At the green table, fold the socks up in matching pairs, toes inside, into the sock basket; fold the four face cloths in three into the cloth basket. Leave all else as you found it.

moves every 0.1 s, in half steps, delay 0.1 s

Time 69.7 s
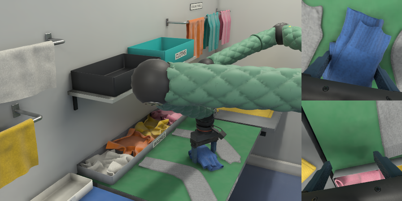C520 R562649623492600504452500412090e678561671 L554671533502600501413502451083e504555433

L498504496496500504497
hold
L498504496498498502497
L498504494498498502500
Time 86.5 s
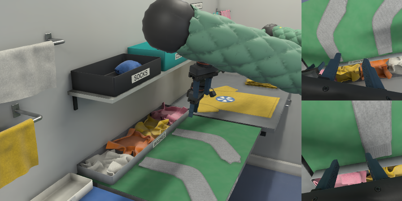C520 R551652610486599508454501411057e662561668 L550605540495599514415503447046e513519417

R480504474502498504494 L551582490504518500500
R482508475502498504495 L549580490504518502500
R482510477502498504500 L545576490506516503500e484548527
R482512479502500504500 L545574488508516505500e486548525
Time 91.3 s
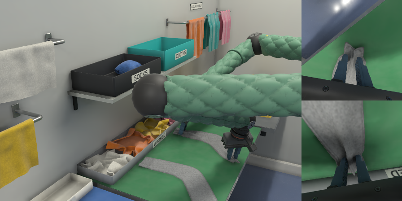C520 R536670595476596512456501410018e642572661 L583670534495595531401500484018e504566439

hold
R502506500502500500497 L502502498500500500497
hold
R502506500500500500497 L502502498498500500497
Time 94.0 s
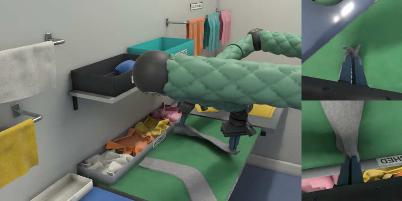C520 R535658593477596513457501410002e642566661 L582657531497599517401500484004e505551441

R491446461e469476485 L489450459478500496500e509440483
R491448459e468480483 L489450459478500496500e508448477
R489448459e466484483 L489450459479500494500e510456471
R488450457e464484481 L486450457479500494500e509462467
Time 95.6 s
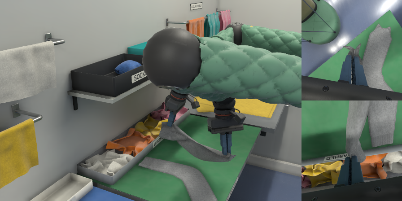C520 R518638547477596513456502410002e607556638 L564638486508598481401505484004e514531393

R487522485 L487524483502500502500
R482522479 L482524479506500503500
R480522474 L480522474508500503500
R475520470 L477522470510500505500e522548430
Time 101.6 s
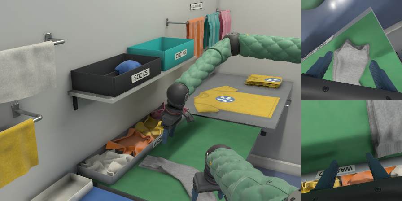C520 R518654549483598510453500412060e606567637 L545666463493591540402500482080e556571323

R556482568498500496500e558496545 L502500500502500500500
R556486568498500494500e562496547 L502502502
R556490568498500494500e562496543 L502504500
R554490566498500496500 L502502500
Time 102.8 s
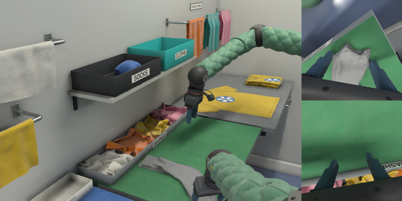C520 R547649585491599505452500412060e645562662 L545670463493591542402501482080e556572323

R520496524 L502504500
R513498515
hold
R502498500
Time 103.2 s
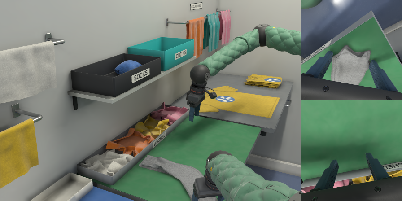C520 R550648590492600505452500412060e650562664 L545670463492591542402500482080e556572323

hold
L502502502500500500497
hold
hold
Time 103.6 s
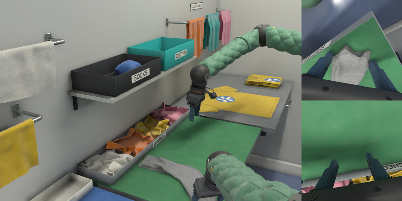C520 R550648590492600505452500412060e650562664 L545670463492590542402500482077e557572323

L502502502500500500497
hold
L502502502500500500497
hold
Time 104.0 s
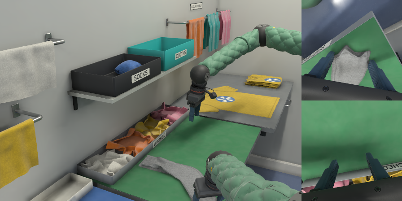C520 R550648590492600505452500412060e650562664 L545670463492591542402500482072e556572323

L502502502500500500497
hold
L502502502500500500497
hold
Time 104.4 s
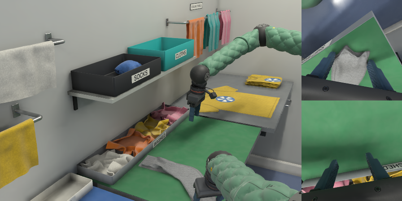C520 R550648590492600505452500412060e650562664 L545670463492591542402500482066e556572323

L502502502500500500497
hold
L502502502500500500497
hold
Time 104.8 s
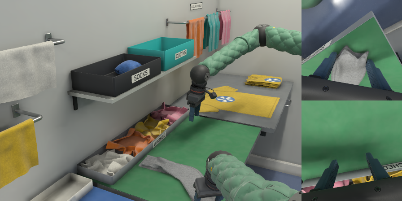C520 R550648590492600505452500412060e650562664 L545670463492591542402500482062e556572323

L502502502500500500497
hold
L502502502500500500497
hold
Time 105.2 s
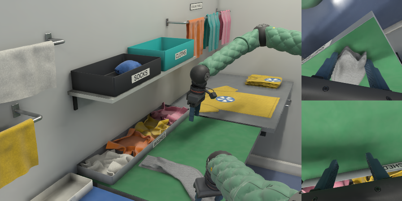C520 R550648590492600505452500412060e650562664 L545670463492591542402500482057e556572323

L502502502500500500497
hold
L502502502500500500497
hold
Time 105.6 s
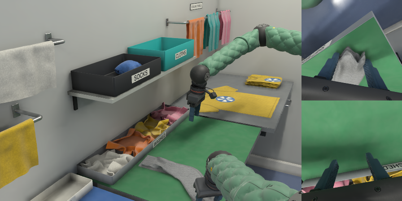C520 R550648590492600505452500412060e650562664 L545670463492591542402500482052e556572323

L502502502500500500497
hold
L502502502500500500497
hold
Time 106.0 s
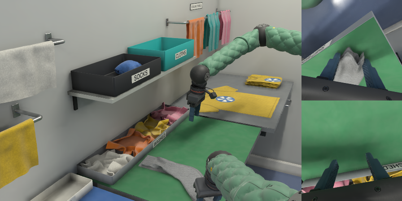C520 R550648590492600505452500412060e650562664 L545670463492591542402500482047e556572323

L502502502500500500497
hold
L502502502500500500497
hold
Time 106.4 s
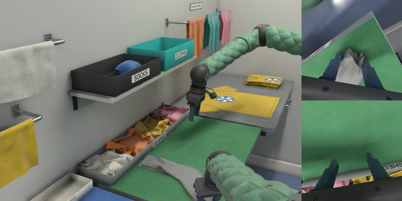C520 R550648590492600505452500412060e650562664 L545670463492591541402500482042e556572323

L502502502500500500497
hold
L502502502500500500497
hold
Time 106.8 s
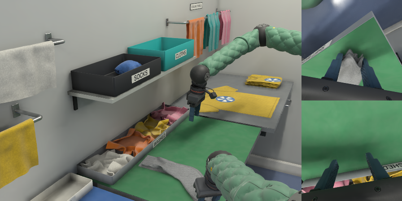C520 R550648590492600505452500412060e650562664 L545670463493591541402500482036e556572324

L502502502500500500497
hold
L502502502500500500497
hold
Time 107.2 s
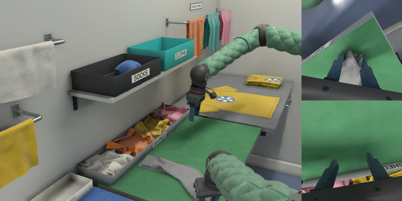C520 R550648590492600505452500412060e650562664 L545670463493591541402500482032e556572324

L502502502502500500497
hold
L502502502500500500497
hold
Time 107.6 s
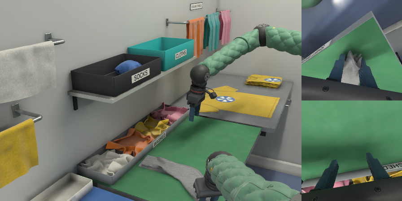C520 R550648590492600505452500412060e650562664 L545670462492590542402500482027e557572323

L502502502500500500497
hold
L502502502500500500497
hold
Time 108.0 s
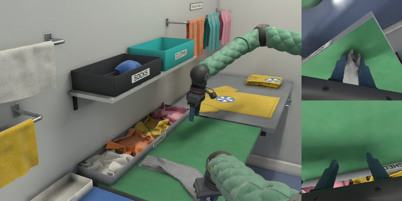C520 R550648590492600505452500412060e650562664 L545670462492591542402500482023e557572323

L502502502500500500497
hold
L504502502500500500497
hold
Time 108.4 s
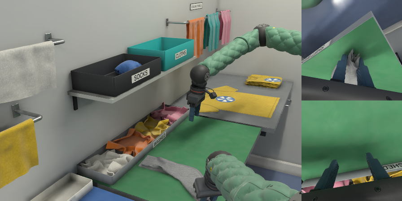C520 R550648590492600505452500412060e650562664 L545670462492591542402500482019e557572323

L502502502500500500497
L502502502
L502502502500500500497
hold
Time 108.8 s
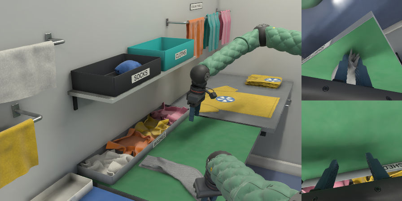C520 R550648590492600505452500412060e650562664 L545670462492591542402500482014e557572323

L502502502500500500497
L502498504496500498496
L502486504486498495497
L500472506473496490497
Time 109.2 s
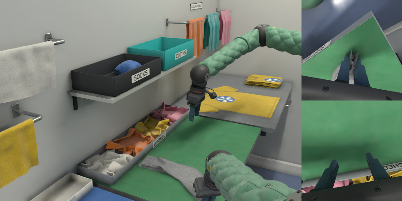C520 R550648590492600505452500412060e650562664 L545670463493592540402500482009e556572324

L499464510467494489500
L499464514465494489500
L497466518465496489500
L496468520467496487497
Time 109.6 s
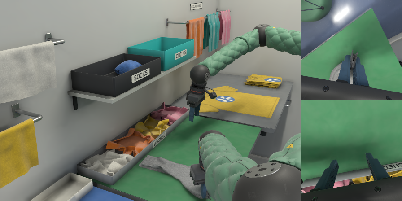C520 R550648590492600505452500412060e650562664 L544664465500598517403503478007e544570334

Re494504497 L494468525467494487500e418470597
L494470527465494489500
L492468531465496489500
L493470533467496489500
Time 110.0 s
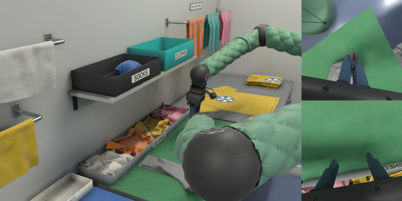C520 R550648590492600505452500412060e650562664 L542658470508599493404506473007e529564352

L491474535467494489500
L491478535467494489500
L491480535467496489500
L491482537467496489500
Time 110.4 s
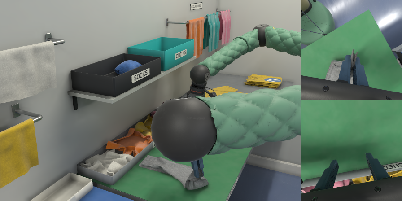C520 R550648590492600505452500412060e650561664 L540653477517594470406507468007e517559373

L491486537467494489500
L491492535467494489500
L491496535467494489500e469498613
R502498500 L491500533467494489500e475504606
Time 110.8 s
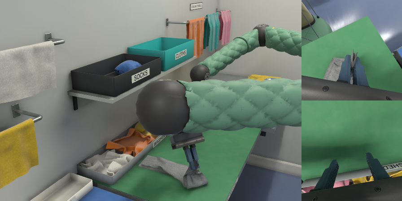C520 R550648590492600505452500412060e650561664 L537651485526582450407507463007e509557394

L490502531467496489500
L494510527467496489500
L494508525467494489500
L495516518467494489500
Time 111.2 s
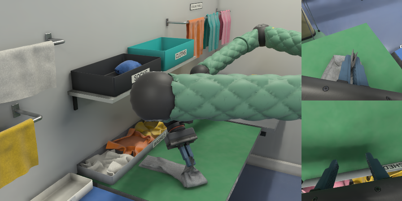C520 R550648590492600505452500412060e650561664 L535652491534566433409505458007e505558414

L495518514467496489500
L497520510469496488500
L498522506467494489500
L500522502471494490500e499534566
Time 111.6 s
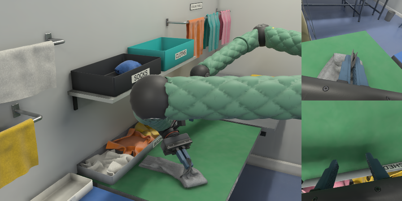C520 R550648590492600505452500412060e650561664 L534657495542545421411502454006e504564429

L500512502484498495500e502522546
Le500510522
L502496496500500500500
hold
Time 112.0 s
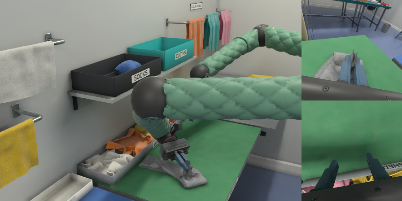C520 R550649590492600505452500412060e650561664 L534659495544534417412500453006e504567437

hold
hold
L502500500500500500540
L502498500500500500540
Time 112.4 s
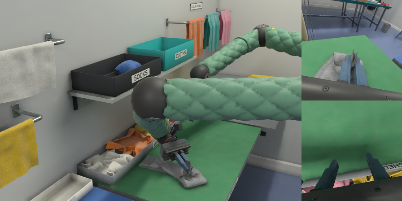C520 R550648590492600505452500412060e650562664 L534659495544534417412500453006e504567436

L502498498500500500540
L500498498500500500540
L500498498500500500524
hold
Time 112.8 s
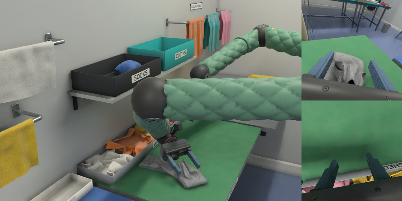C520 R550648590492600505452500412060e650562664 L534659495544534417412500453079e504568437

hold
hold
hold
hold
L500498494
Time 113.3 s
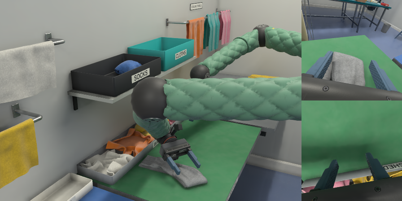C520 R550648590492600505452500412060e650562664 L534659495544534417412500453079e504568437

hold
hold
hold
Re490498497 L498488504511496509515e498488498
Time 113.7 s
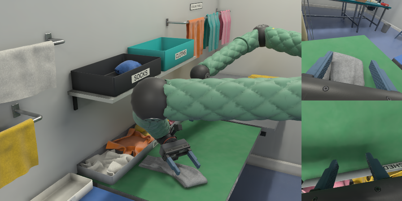C520 R550648590492600505452500412060e650562664 L534659495544534417412500453079e504568436

L493478511521494516500e499474482
Re488504497 L491472515528494518500e502468472
L493478513528494518500e502478470
Re496516498 L491478515528492518500e501478468
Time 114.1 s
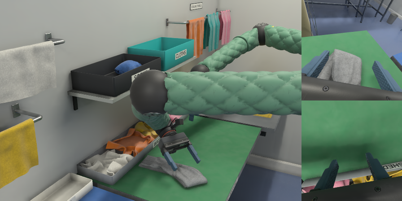C520 R550649590492600505452500412060e650560664 L532656497543550425414499450094e504562432

L487472517526492520500e502478472
L487482515526490520500e502484474
L489496513524490520500e502494474
L487498513524488520500e504494472
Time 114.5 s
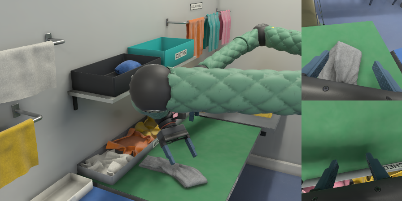C520 R550649590492600505452500412060e650561664 L530652501539568438417496444094e504556423

L487498515522486520500e504492472
L487500515522486520500
L485498515522488520500
L485500515522488520500
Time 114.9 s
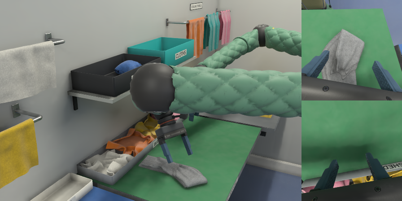C520 R550648590492600505452500412060e650561664 L527652504533582454424494436094e505553415

L485498515524486520500
L485498515524486520500
L485498515524488522500
L485498515522488522500e504494478
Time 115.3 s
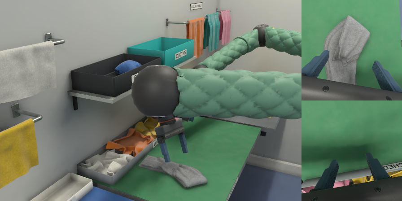C520 R550648590492600505452500412060e650561664 L523653508523593471431495428094e506552407

L483496515522486520500
L485496515522488520500
L485496515524488520500
L485496515524488520500
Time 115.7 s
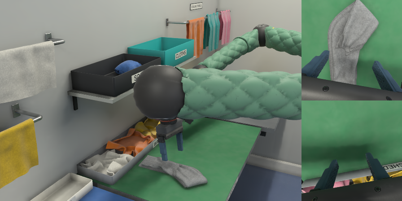C520 R550648590492600505452500412060e650561664 L520653511511599488439497421094e508551401

L485496515522488520500
L491496509513492513500
hold
hold
